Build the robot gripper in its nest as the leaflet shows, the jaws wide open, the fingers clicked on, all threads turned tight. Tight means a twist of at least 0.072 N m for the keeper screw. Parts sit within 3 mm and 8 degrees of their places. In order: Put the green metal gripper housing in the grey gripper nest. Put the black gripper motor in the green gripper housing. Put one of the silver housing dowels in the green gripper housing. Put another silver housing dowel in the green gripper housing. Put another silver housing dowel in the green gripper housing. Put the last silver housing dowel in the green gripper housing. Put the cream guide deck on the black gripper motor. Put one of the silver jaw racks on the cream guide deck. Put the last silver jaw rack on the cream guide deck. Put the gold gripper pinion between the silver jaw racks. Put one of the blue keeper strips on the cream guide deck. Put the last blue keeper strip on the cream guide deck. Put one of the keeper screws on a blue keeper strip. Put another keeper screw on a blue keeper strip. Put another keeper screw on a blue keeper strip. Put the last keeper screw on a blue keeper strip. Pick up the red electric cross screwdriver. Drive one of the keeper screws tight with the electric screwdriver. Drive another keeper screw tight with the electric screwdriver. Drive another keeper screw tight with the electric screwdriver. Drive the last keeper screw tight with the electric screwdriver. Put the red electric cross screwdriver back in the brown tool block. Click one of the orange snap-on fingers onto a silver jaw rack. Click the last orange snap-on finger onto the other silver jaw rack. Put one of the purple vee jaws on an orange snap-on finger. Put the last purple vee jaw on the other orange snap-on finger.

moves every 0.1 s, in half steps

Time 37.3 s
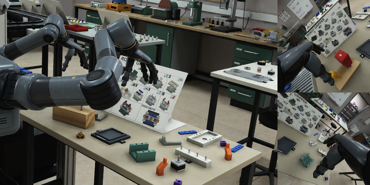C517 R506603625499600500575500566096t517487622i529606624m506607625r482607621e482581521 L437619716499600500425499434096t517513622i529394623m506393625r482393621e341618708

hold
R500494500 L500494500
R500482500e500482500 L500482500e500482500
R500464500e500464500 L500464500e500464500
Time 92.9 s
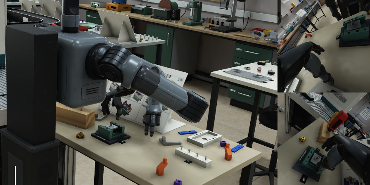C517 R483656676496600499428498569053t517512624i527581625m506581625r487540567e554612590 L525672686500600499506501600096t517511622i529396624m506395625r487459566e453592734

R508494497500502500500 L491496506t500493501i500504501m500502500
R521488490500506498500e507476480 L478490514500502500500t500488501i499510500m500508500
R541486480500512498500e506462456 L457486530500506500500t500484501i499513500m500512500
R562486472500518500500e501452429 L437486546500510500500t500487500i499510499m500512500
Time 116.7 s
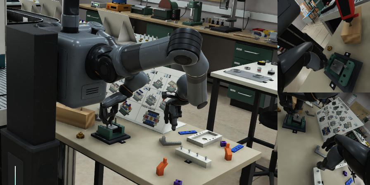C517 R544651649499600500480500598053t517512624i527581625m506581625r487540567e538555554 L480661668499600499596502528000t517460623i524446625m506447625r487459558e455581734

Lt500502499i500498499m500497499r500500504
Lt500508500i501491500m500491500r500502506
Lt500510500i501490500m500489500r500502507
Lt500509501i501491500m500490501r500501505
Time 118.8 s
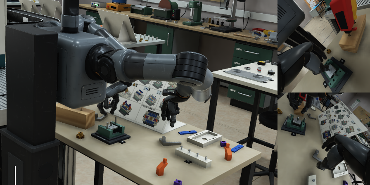C517 R542651659499600501470499595053t517512624i527581625m506581625r487540567e544571554 L478654681499600499587501549020t517471624i525435625m506435624r487460567e443575741

R486510590498472500500 L478502604500448500500
R483512595500470498500 L473504607500446500500
R480516593500470498500 L468506605500444500500e388486520
R480516593500472500500 L463508600500444500500e392482510
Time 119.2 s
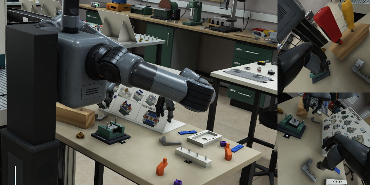C517 R539654676499600499451500587053t517512624i527581625m506581625r487540567e554596571 L473655701500600499564501577020t517471624i525435625m506435624r487460567e419572748

R482518589500472500500 L459508599502444500500e396486501
R484520578502474500500 L452508596502444500500e399488492
R486518566502480500500 L448508593500444500500e404486485
R491516542502488500500 L445508587500444500500e413486479
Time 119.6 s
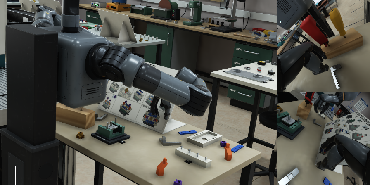C517 R535658695499600499435500576053t517512624i527581625m506581625r487540567e557607591 L462657724500600499522501598020t517471624i525435625m506435624r487460567e396569747

R496512523502494498500 L440508586500444500500
L433508581500444500500
R500502500500498500500 L429508578500444502500
L426510574500444502500
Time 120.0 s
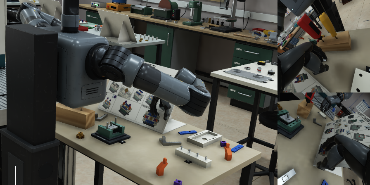C517 R535660697499600499433500574053t517512624i527581625m506581625r487540567e557608595 L447659741500600499479501598020t517471624i525435625m506435624r487460567e379566741

R498500502 L422512573500444500500
L417512570502446500500
L414512564502448500500
L418512554500452500500
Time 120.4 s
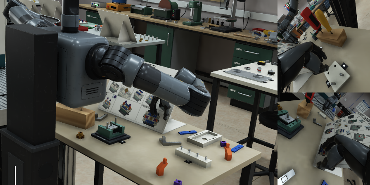C517 R535660697499600499433500574053t517512624i527581625m506581625r487540567e557608595 L429661756500600500442500582020t517471624i525435625m506435624r487460567e366563732

L427512546500458500500
L449512532500470502500
L471512520500484502500
L487508506500494500500
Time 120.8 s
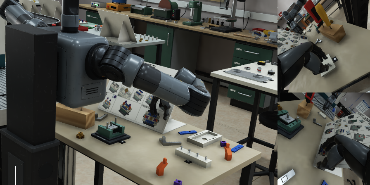C517 R535660697499600499433500574053t517512624i527581625m506581625r487540567e557608595 L420664762500600499428500569020t517471624i525435625m506435624r487460567e363562728

L496502501500498500500
hold
hold
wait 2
L502500500
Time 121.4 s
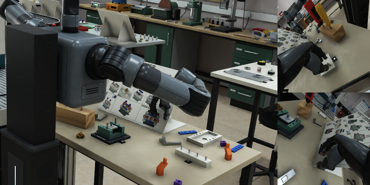C517 R535660697499600499433500574053t517512624i527581625m506581625r487540567e557608595 L420664762500600499427500569020t517471624i525435625m506435624r487460567e362562728

L504500499
hold
hold
hold
L498506500
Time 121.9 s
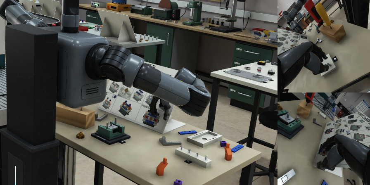C517 R535660697499600499433500574053t517512624i527581625m506581625r487540567e557608595 L420664762500600499427500569020t517471624i525435625m506435624r487460567e363562728

L498512500
L498520498
L500524498
L500522500
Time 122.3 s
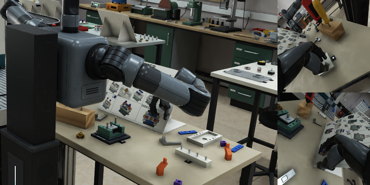C517 R535660697499600499433500574053t517512624i527581625m506581625r487540567e557608595 L420668762500600499427500569020t517471624i525435625m506435624r487460567e364563730

L500516500
L500510500
L500504500
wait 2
L500500500t500495500i500505500m500505500
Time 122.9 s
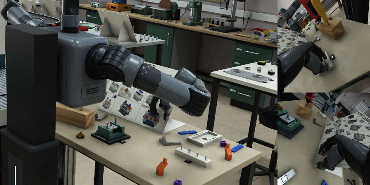C517 R535660697499600499433500574053t517512624i527581625m506581625r487540567e557608595 L420670762500600499427500569020t517471624i525435625m506435624r487460567e365564731

hold
Lt500495500i500505500
Lt500495500i499505500m500505500
Lt500496500i500505500m500505500
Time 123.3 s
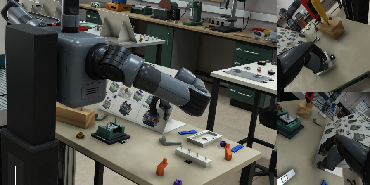C517 R535660697499600499433500574053t517512624i527581625m506581625r487540567e557608595 L420670762500600499427500569010t517466624i525440625m506439624r487460567e365564731

Lt500496500i499505500m500505500
Lt500496500i499506500m500505500
Lt500495500m500505500
Lt500499499i500502499m500500499
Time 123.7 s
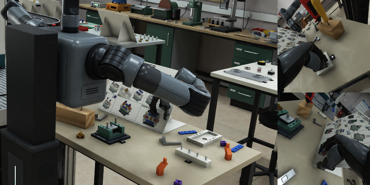C517 R535660697499600499433500574053t517512624i527581625m506581625r487540567e557608595 L420670762500600499427500569000t517462624i524446625m506446625r487460567e365564731

Lt500495498i500502498m500501498r500500498
Lt501494497i500503498m500502498r500500497
hold
L500498500m500503499r500500497
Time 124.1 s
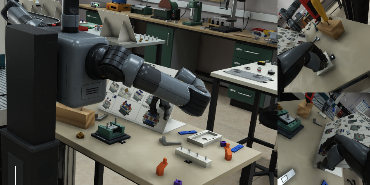C517 R535660697499600499433500574053t517512624i527581625m506581625r487540567e557608595 L420670762500600499427500569000t517461623i524447624m506445624r487460565e365564731

L500494498r500500497
L500490500t500495499
L500486500r500500497
L500486500
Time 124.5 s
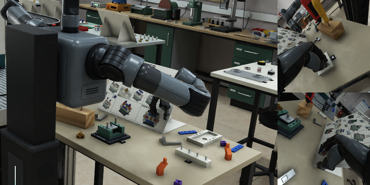C517 R535660697499600499433500574053t517512624i527581625m506581625r487540567e557608595 L420668762500600499427500569000t517461623i524447624m506445624r487460561e364564730

L500486500
L500486500r500499498
L500486500
L500488500
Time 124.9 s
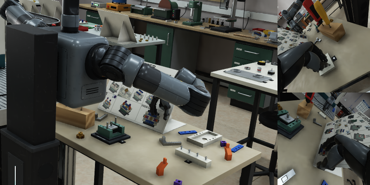C517 R535660697499600499433500574053t517512624i527581625m506581625r487540567e557608595 L420666762500600500427500569000t517461623i524447624m506445624r487459559e363563729

hold
hold
hold
L506490497
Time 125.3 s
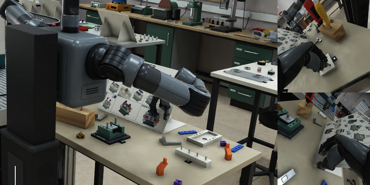C517 R535660697499600499433500574053t517512624i527581625m506581625r487540567e557608595 L420665762500600499427500569000t517461623i524447624m506445624r487459558e363562729

L513480494500504500500
L534470486500510500500
L557464475500516500500
L577464466500520500500
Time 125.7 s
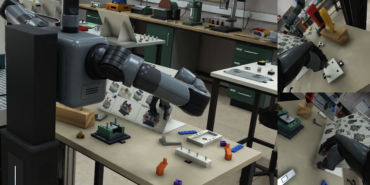C517 R535659697499600499433500574053t517512624i527581625m506581625r487540567e557608595 L429658758500600500434500575000t517461623i524447624m506445624r487459558e363562729

L588468458500524500500
L591474451500526500500e536504530
L590476447500528498500
L587478443500528498500
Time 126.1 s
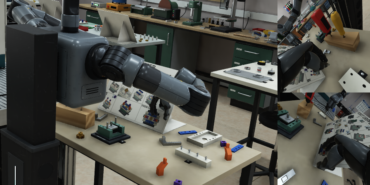C517 R535660697499600499433500574053t517512624i527581625m506581625r487540567e557608595 L448652747500600499450501587000t517461623i524447624m506445624r487459558e370563735

L582482436498528500500
L579484433500528500500
L577484429500528498500e563506531
L572484424500528498500
